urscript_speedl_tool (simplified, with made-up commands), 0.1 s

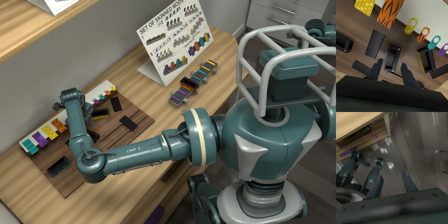R 482 872 834, 0 100 0, 76 0 65, 50. L -369 1012 674, 0 100 1, 44 -1 90, 50. Base. Camera 1876, -2 80 60, 100 3 0

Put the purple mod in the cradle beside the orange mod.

right: speedl(in_tool([0.000, 0.000, 0.000, 0.00, 0.00, 0.00]), a=5)
right: rq_move(140)
left: speedl(in_tool([-0.009, 0.005, 0.102, 0.05, 0.07, -0.09]), a=5)
left: rq_move(139)
set_base([0.000, 0.000, 0.00])
